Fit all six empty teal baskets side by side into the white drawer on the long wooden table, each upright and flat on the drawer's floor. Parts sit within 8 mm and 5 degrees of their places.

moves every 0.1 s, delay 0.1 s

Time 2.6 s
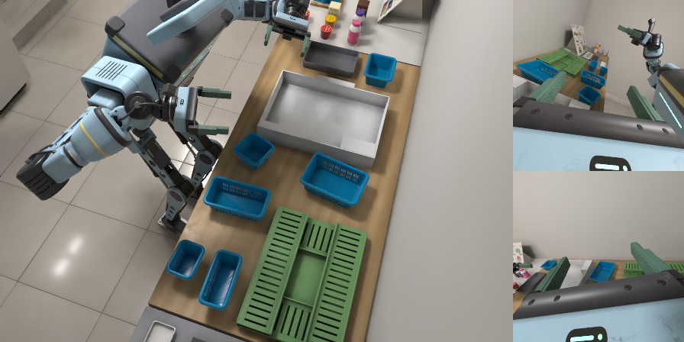C555 R489715443600507498498499400110e371743414 L528743537478507403404482520110e523789647

hold
Le500491507
Le499477518
Le498468523
Le498467521
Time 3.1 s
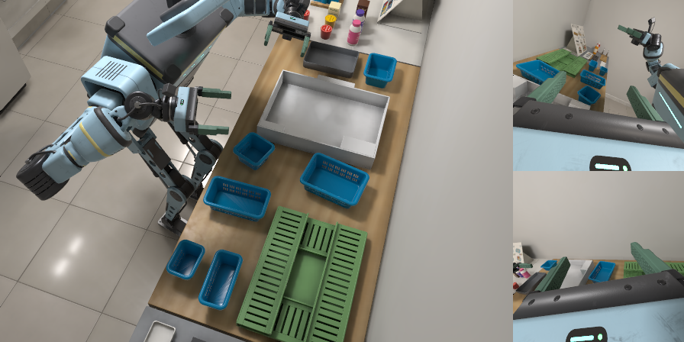C555 R489715443600507498498499400110e371743414 L528743537478507403404483521110e523781653

Le498468518
Le498470515
Le498472511
L501500501e497475510
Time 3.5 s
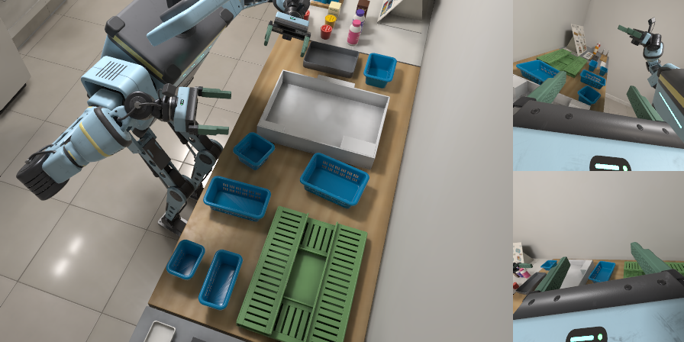C555 R489715443600507498498499400110e371743414 L528743537478507403404482521110e522768660

Le497477508
Le498480506
Le498483506
Le498485505
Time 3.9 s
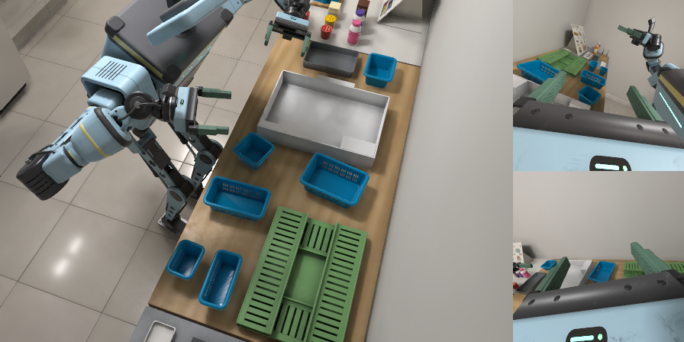C555 R489715443600507498498499400110e371743414 L528743537478507403404482521110e521759663

Le498487504
hold
Le499491503
hold
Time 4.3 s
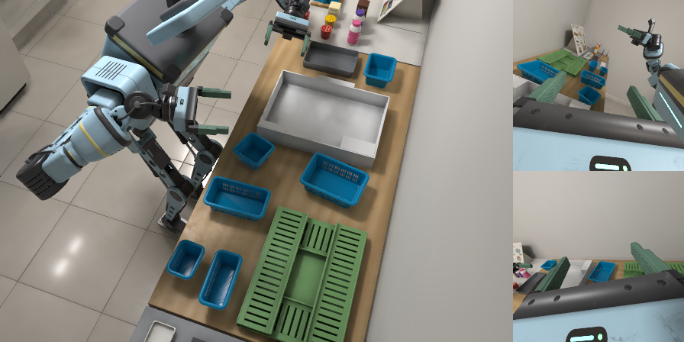C555 R489715443600507498498499400110e371743414 L528743537478507403404482521110e521754664

hold
Le500495501
hold
L501499500500499500500
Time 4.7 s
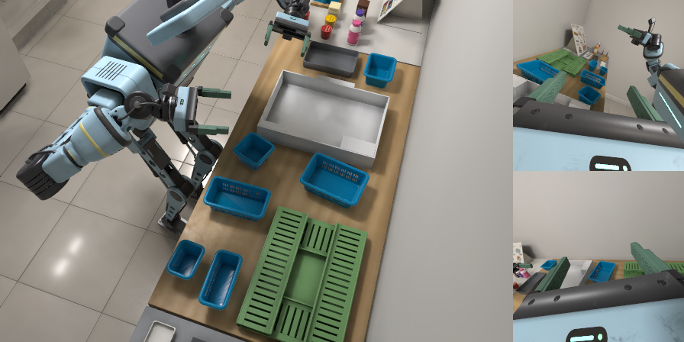C555 R489715443600507498498499400110e371743414 L528742537478507403404483521110e520752664

hold
L500501500500500500460
L498503495501501499460
L497507489502503499460
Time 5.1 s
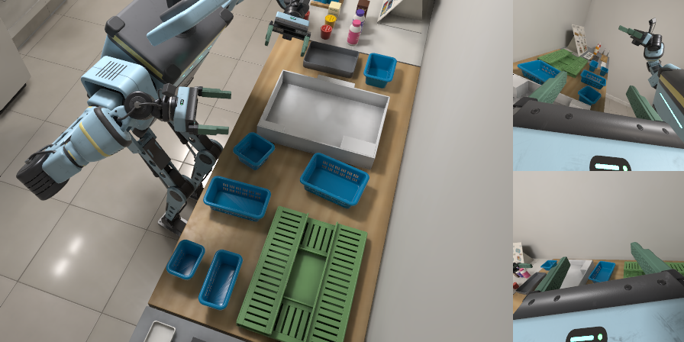C555 R489715443600507498498499400110e371743414 L528743536478507403404483521093e521753663

L495514478505505497460
L493521467507507495460
L491525459509509494470
L489528456510510494500
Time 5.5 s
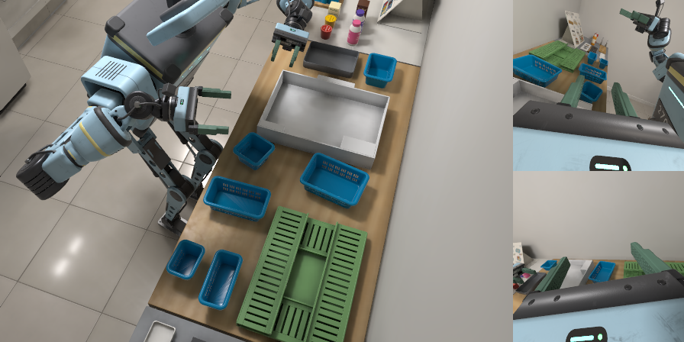C555 R489715443600507498498499400110e371743414 L525751523469518407405486529036e534758649

L489529455510511494500
L489529456510510494500
L490529456511510493500
L490529456511510493500
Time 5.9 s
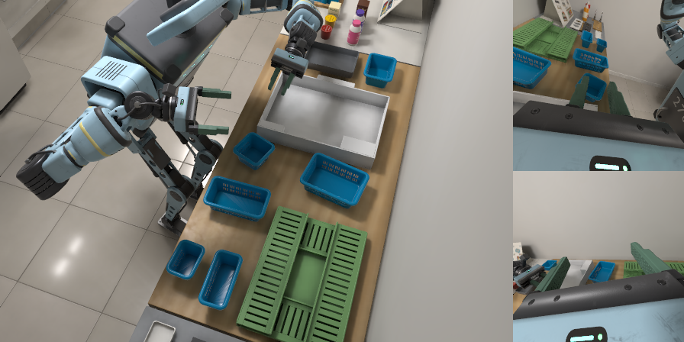C555 R489715443600507498498499400110e371743414 L520764504457535417410489542035e546760625

L490529456510510493500e513497440
L491529456510510494500e508497439
L491529457510510494500e503499438
L491532458509510494500e498501440
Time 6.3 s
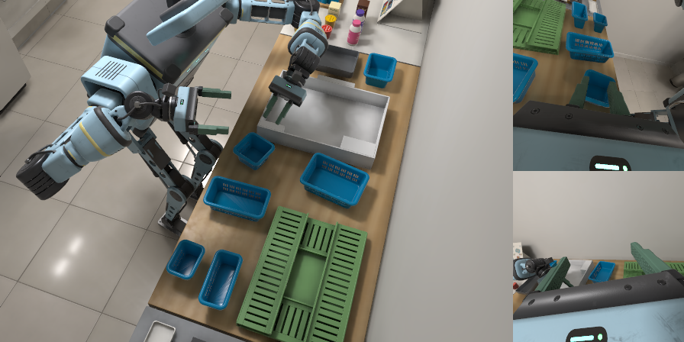C555 R489715443600507498498499400110e371743414 L516776484449551431417490554035e550760598

L492535465508508494500
L494536474506506495500
L497528485503503497500
L499518494501501499500
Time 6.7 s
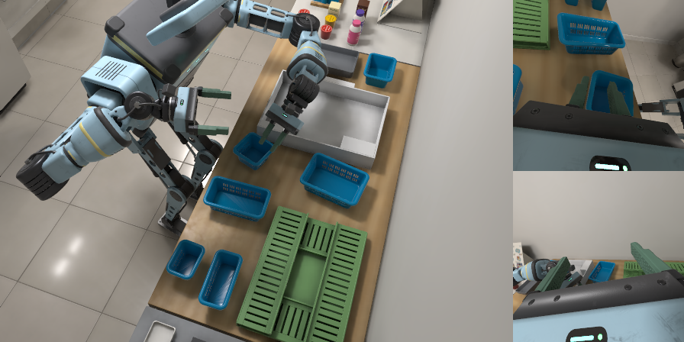C555 R489715443600507498498499400110e371743414 L514791472446561442422490561035e548763581

L500508498
hold
hold
hold
L500503500501500500500
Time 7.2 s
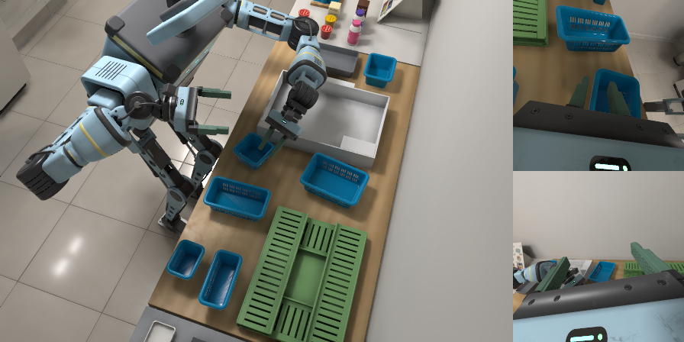C555 R489715443600507498498499400110e371743414 L514793471446561442422490561035e548764581

L499506500501500499500
L499510500
L499513500500500500490
L500512500
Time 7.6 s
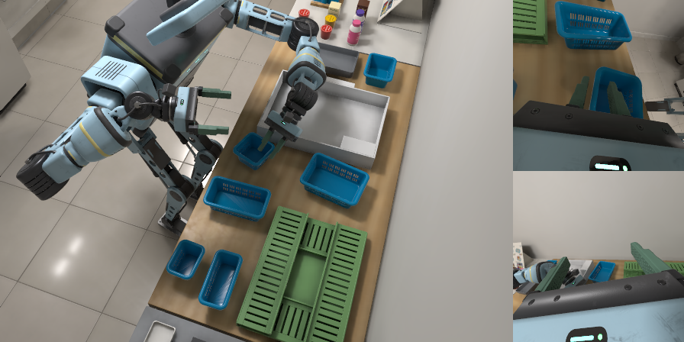C555 R489715443600507498498499400110e371743414 L513796471447562442422490561035e547765580

L500508500
L500503500
hold
L500500500500500500480
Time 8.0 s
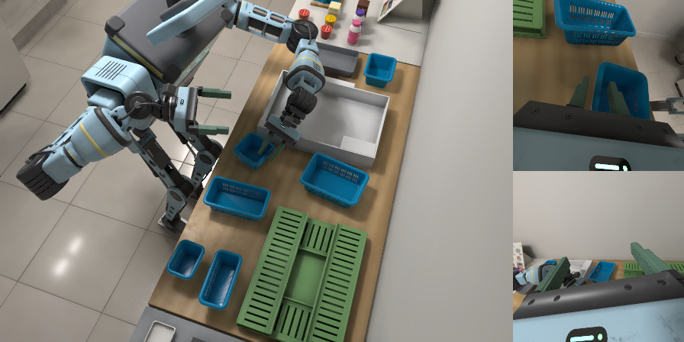C555 R489715443600507498498499400110e371743414 L513799471447562442422490561024e547767580

hold
hold
hold
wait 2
L500493500
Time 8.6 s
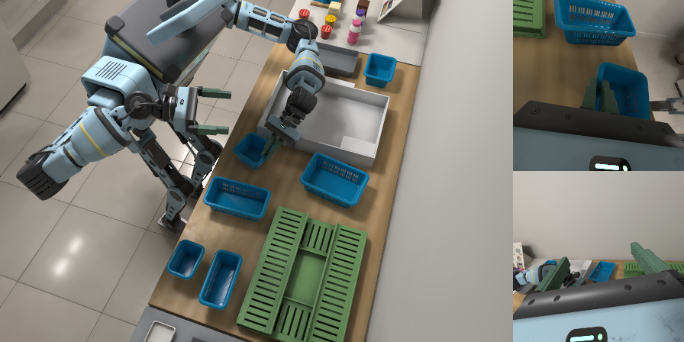C555 R489715443600507498498499400110e371743414 L513799471447562442422490561010e547767580

L500483500
L500469500
L501459500
L505456501500497500500
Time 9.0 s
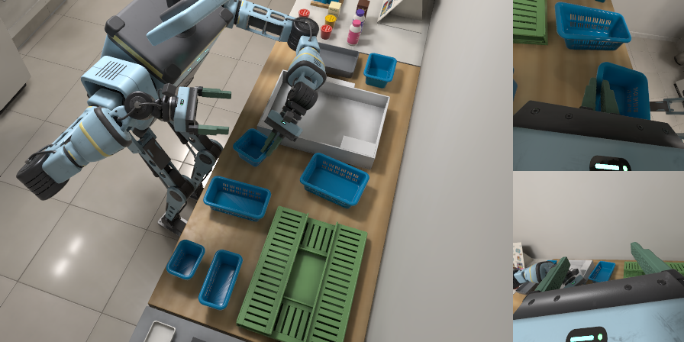C555 R489715443600507498498499400110e371743414 L513789472447562442422490561010e548760580

L510459503500494500500e505472509
L518472507500489500500e505478515
L525485510500485500500e505485523
L529494511500482500500
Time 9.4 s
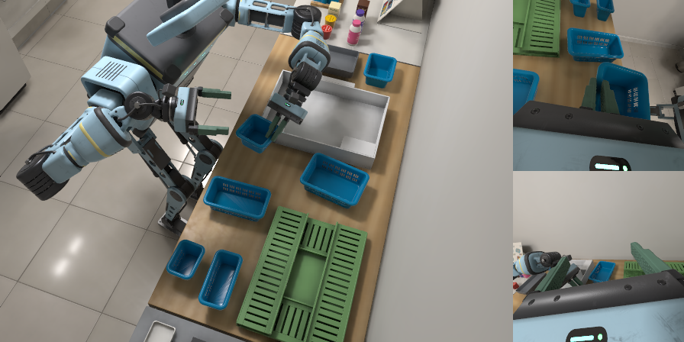C555 R489715443600507498498499400110e371743414 L519775474454562436415490551010e550751587

L532499512500481500500
L533499513500481500500
L533500513500481500500
L532500513500480500500
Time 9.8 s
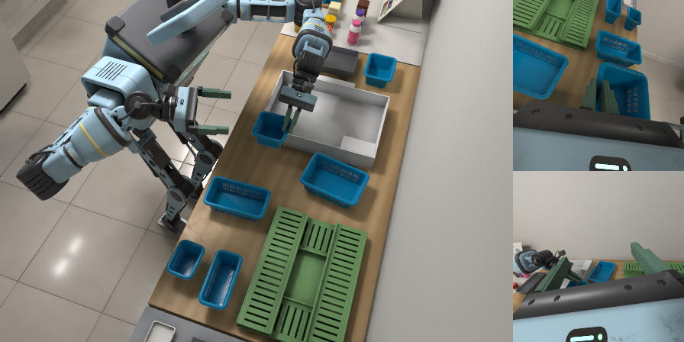C555 R489715443600507498498499400110e371743414 L533774479474562426404490525010e551747598

L532500513500480500500
L533500514500480500500
L533500514500480500500
L533500514500481500500
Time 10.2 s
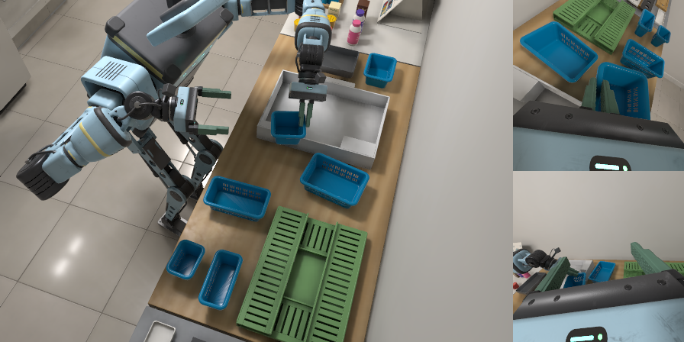C555 R489715443600507498498499400110e371743414 L547774485497561421401490496010e550743606

L533500515500481500500
L532501516500480500500
L532500515500480500500e498495510
L533500515500480500500
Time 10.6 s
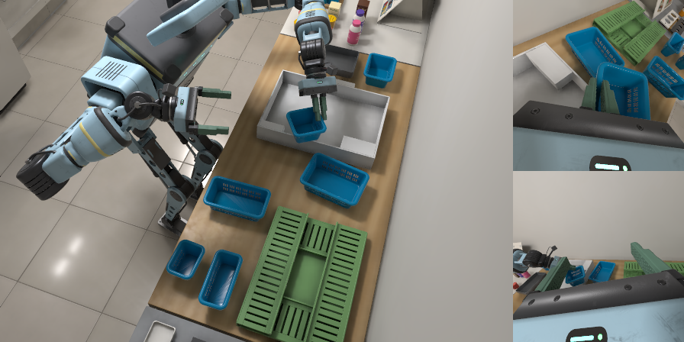C555 R489715443600507498498499400110e371743414 L561774492520561423406489467010e550741611

L533500515500480500500
L532503517500480500500
L532498517500480499500
L532499517500480500500e500497500
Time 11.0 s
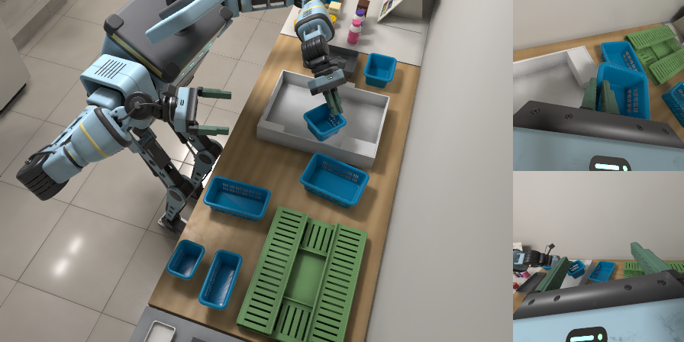C555 R489715443600507498498499400110e371743414 L575774499542561432420489441010e549742613

L532500516500481500500
L531500516500481500500
L531499517500480500500
L530500517500480500500
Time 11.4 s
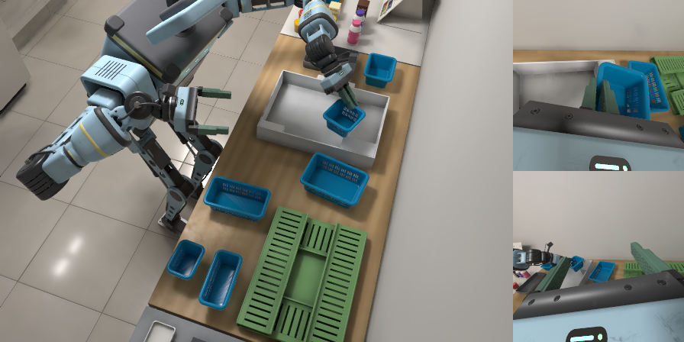C555 R489715443600507498498499400110e371743414 L589774506559561447440489420010e550741612

L529502517500481499500
L525508515500484499500
L519514511500488500500e501503495
L511514507500493500500
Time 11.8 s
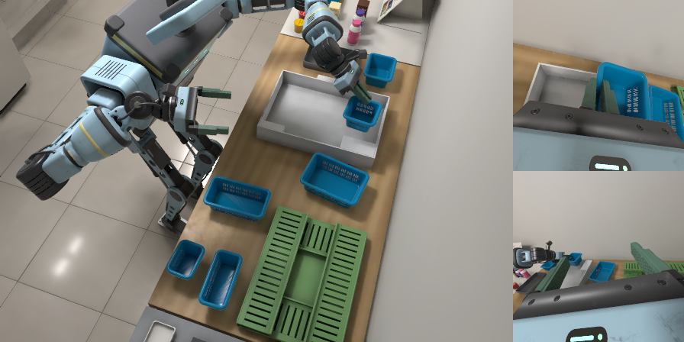C555 R489715443600507498498499400110e371743414 L601776513571561464463489408010e550743609

L505511503
L501507501500499500500
hold
hold
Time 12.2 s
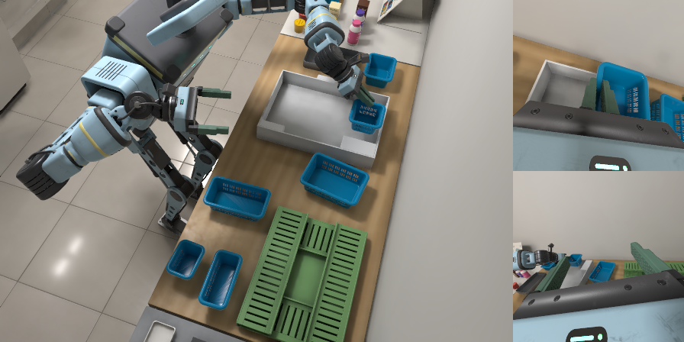C555 R489715443600507498498499400110e371743414 L603780514573561468467489406010e550744608

hold
L500508499
L500517499500500501500
L500523499
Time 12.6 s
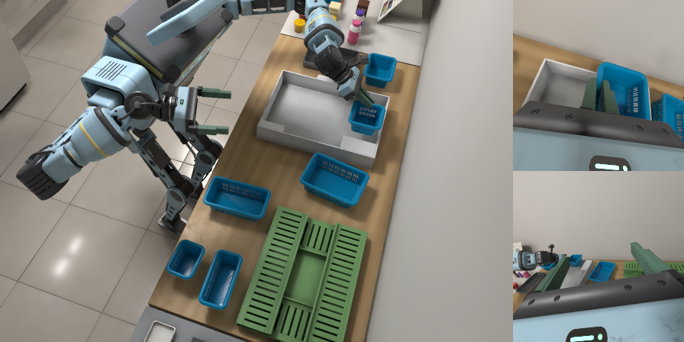C555 R489715443600507498498499400110e371743414 L603784514572561468467489406010e550746608

L500523499499500501500
L499522499
L500519500
L500515500e500504499
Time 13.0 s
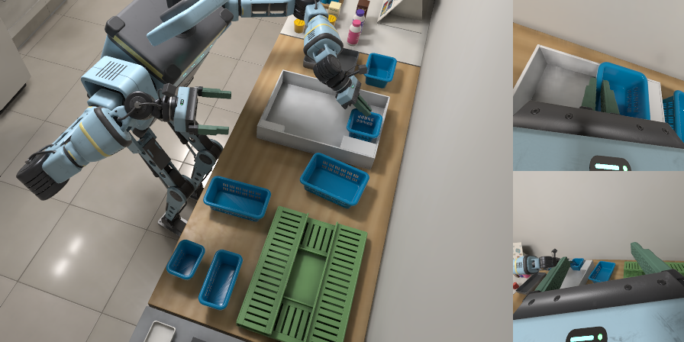C555 R489715443600507498498499400110e371743414 L603793514572562467468488406010e551751607

L500511500
L499508500
L499506500500500500512
L500503500
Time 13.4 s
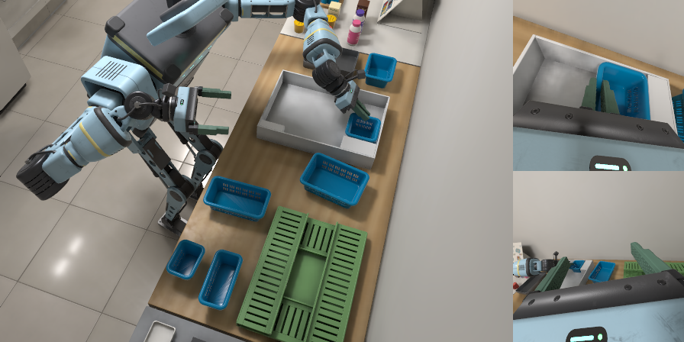C555 R489715443600507498498499400110e371743414 L603797513572562467468488406012e551752607

hold
hold
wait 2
L500494500
L501486502
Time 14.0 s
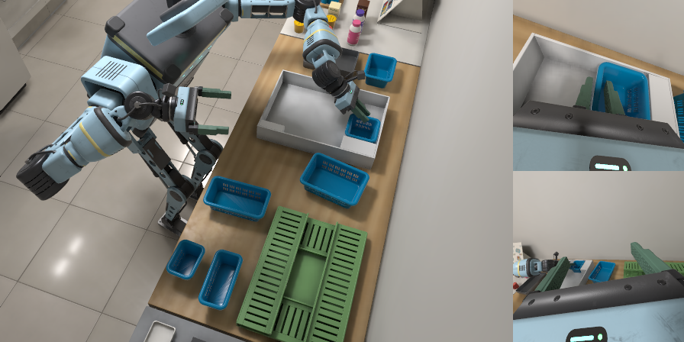C555 R489715443600507498498499400110e371743414 L603797513572562467468488406022e551752607

L503475508
L506470516501500501537
L511475529502500500500e496484525
L514486540503500500500
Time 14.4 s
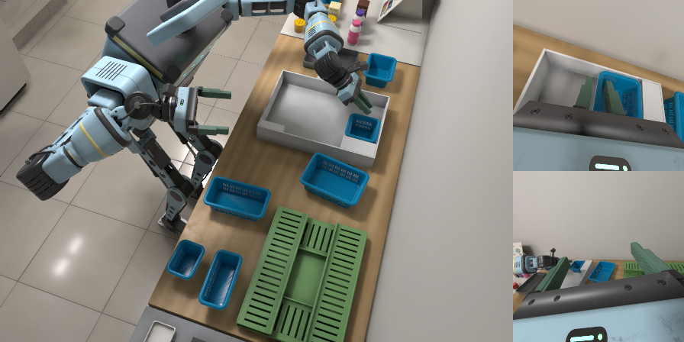C555 R489715443600507498498499400110e371743414 L605786518571562468468488406032e550746614

L517495547503500500500
L519499550503500500500
L519501551
L519500551503500500500e486499536
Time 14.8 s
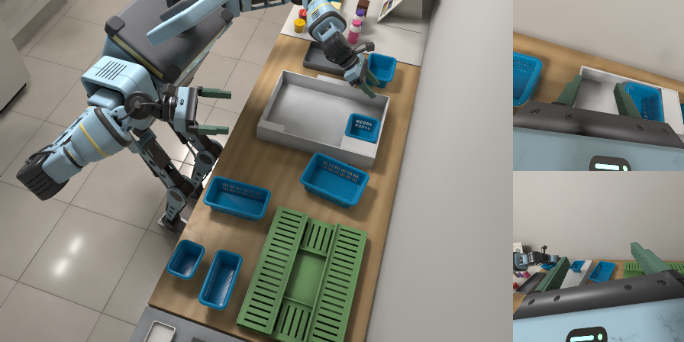C555 R489715443600507498498499400110e371743414 L612784539572563470468493406059e545746630

L518500551503500500500e485497533
L519500551503500500500e485498530
L519502551503500500500
L518505548503500501500
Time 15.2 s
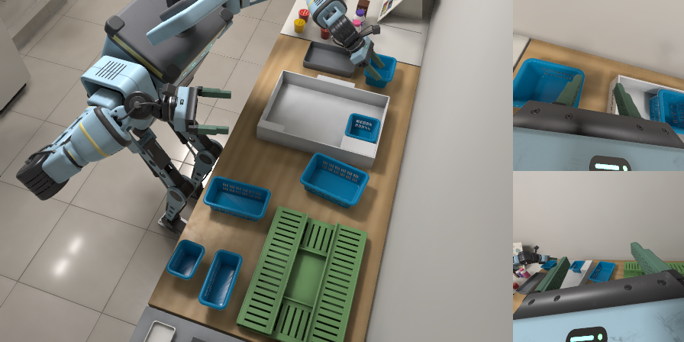C555 R489715443600507498498499400110e371743414 L620785561572564473467497406059e539746643

L515510540502500500500
L511517530502500500500
L506517518
L502512508
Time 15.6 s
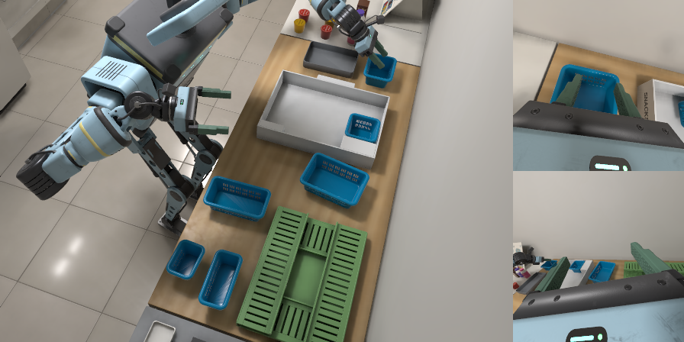C555 R489715443600507498498499400110e371743414 L626790577571565475467500406059e535748648

L500507502
hold
hold
L501502499
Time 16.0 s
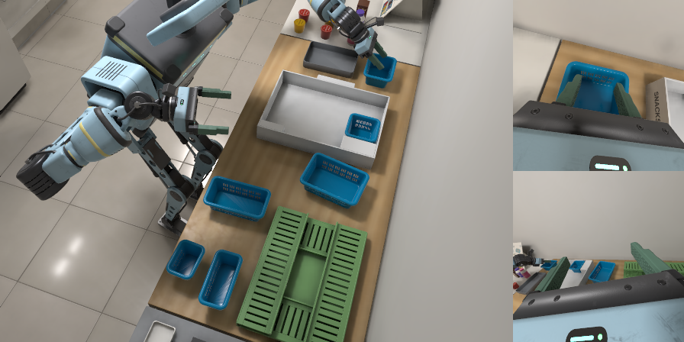C555 R489715443600507498498499400110e371743414 L626792578571565475467500405059e535749649

L501505499
L501510500501500499500
L500515500
L499517500500500500500
